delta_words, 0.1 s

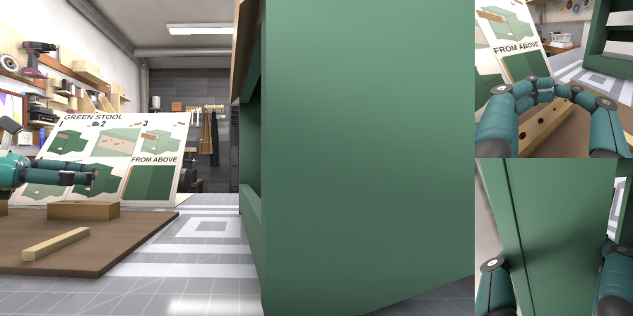R 160 -149 304, -100 1 7, 1 100 0, 95, tips 0 -58 149, 12 49 146, -12 60 149. L -269 36 372, 74 13 66, 66 6 -75, 0, tips 0 9 129, 12 -7 130, -12 -7 130. Base. Head 25 0. Camera 1083, 0 0 100, 100 0 0

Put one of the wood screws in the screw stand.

R right 5 up 1 near 1 tipaway 0 close 15t500533501i500474500m500475504 L right 1t500497498i500503499m500501499 E500500
